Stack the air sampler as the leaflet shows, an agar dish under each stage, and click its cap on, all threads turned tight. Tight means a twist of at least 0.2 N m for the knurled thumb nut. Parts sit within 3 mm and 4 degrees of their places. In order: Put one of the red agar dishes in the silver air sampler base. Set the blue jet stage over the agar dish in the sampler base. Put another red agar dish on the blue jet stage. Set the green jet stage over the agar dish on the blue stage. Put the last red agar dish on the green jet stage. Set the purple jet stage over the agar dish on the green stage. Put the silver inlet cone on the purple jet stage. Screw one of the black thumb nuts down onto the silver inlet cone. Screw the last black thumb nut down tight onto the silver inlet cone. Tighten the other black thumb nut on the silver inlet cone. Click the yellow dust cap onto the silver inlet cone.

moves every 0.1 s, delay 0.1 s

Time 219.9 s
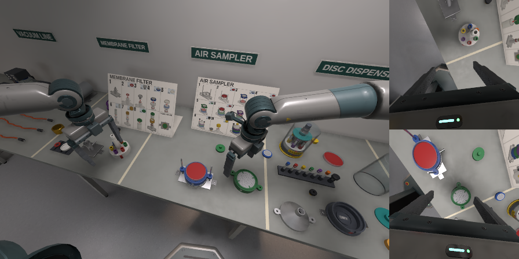C546 R544638329500600500579500562128e625549312 L410630340500600500550500587120e344544289

R526550497500497500500
R515544498500497499500
R507535498
R503524498
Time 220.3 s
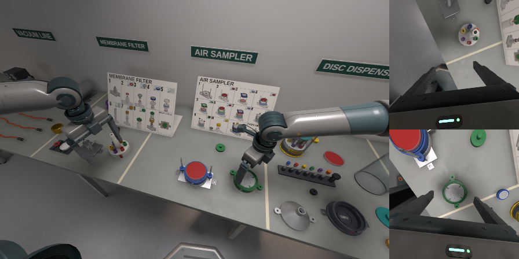C546 R554651328500600499576501565128e632556306 L410629340500600500550500587120e344544289

R501514498
R501506499501500500500
hold
hold
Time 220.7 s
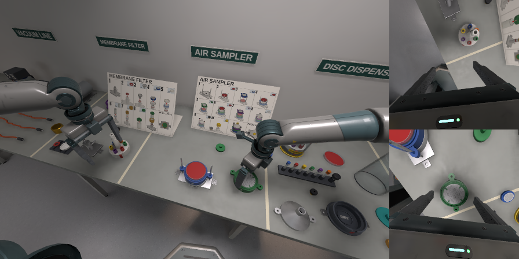C546 R555657327501600499576500566128e632560306 L410629340500600500550500587120e344544289

hold
R501509499
R501518498
R501525498
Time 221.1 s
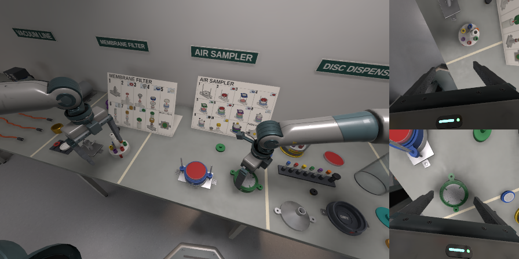C546 R555658328500600500576500565128e632560306 L410629340500600500550500587120e344544289

R501526498
R501524499
R501521499
R501514499
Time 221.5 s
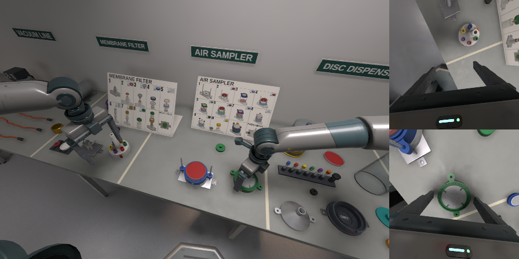C546 R555666327501600500576500565128e631566306 L410629340500600500550500587120e344544289

hold
hold
hold
hold
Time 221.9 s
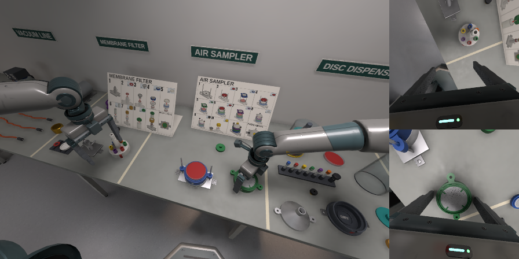C546 R556669327500600500576500565128e630568306 L410629340500600500550500587120e344544289

R500500499500500500462
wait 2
R501499499
R501497499
R501489499
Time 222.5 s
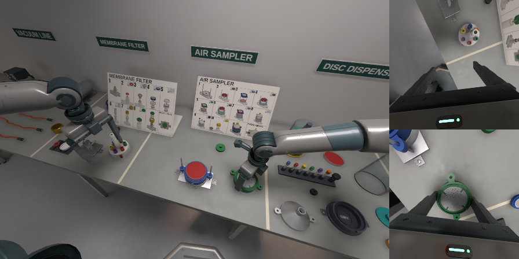C546 R556669327500600500576500565103e630568306 L410629340500600500550500587120e344544289

R500477499500499500500
R499461499500497500500e504473500
R498447499500496500500e504464500
R493438500500494500500e500459503
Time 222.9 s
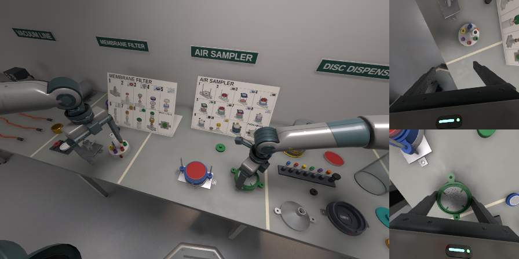C546 R555663327500600500575500567103e631565306 L410629340500600500550500587120e344544289

R485433501500494500500e494457507
R472435503500493500500
R460440504500493500500
R448450505500492500500
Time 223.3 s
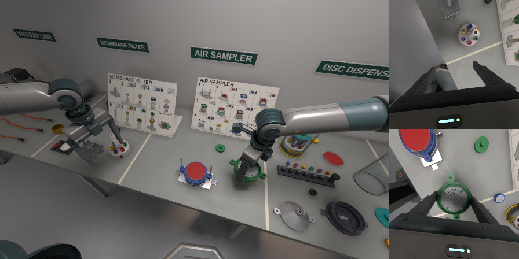C546 R550644328500600500570500571103e630553308 L410630340500600500550500587120e344544289

R439460506500492500500
R434468507500492500500e441480537
R430474508500492500500e434484537
R429477508500493500500e434485533
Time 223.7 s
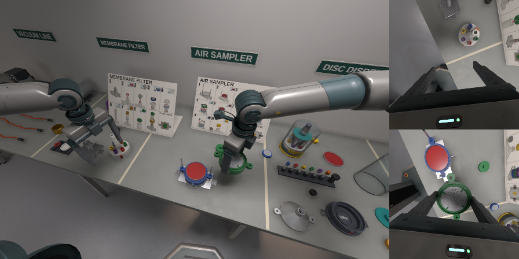C546 R532632330501600500564500577103e616545318 L410630340500600500550500587120e344544289

R428480508500493501500e431491530
R430485507500493501500e434493525
R433491507500493501500
R443502506501494501500
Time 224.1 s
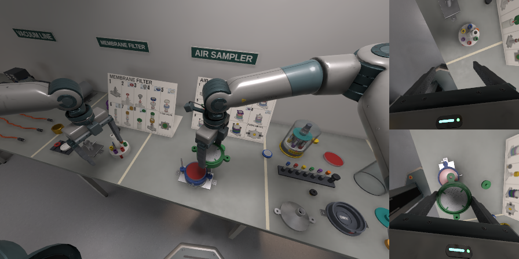C546 R510626333501600499558500582103e595541327 L410630340500600500550500587120e345544289

R455512504501495501500
R472518502501496501500
R485519501
R494514500
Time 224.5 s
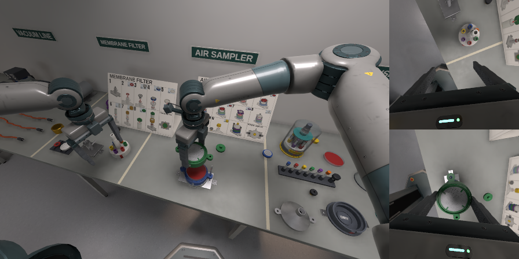C546 R497629335501600500553500585103e580543332 L410630340500600500550500587120e345544289

hold
hold
hold
hold
